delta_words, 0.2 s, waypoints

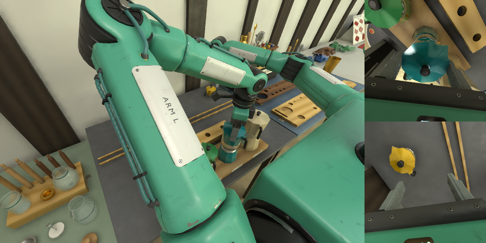R 183 480 879, -1 100 0, 36 0 -93, 83. L 196 438 432, -1 100 -1, 31 1 95, 82. Base. Camera 619, 0 68 74, 100 0 0

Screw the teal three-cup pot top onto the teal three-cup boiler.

R right 7 down 11 away 38 ccw 10 L right 1 down 4 away 1 tipaway 0 close 10 B500500500
